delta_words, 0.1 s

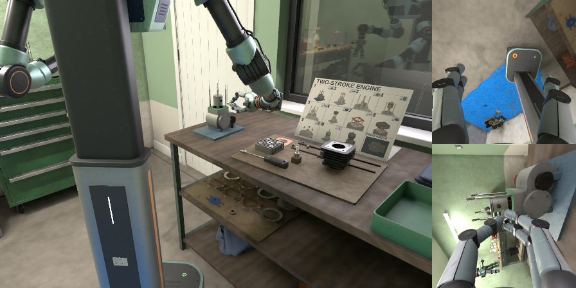R 76 368 1341, -67 21 71, 15 98 -15, 0, tips 0 -9 146, 12 9 147, -12 5 146. L -533 339 1135, 1 100 0, 100 -1 -9, 126, tips 0 75 145, 12 -74 147, -12 -74 147. Base. Camera 540, -1 40 92, 100 2 0

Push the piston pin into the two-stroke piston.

R left 13 down 1 away 14 tipaway 0t500504499i500496499m500499499 L right 0 tipaway 0 B500500500
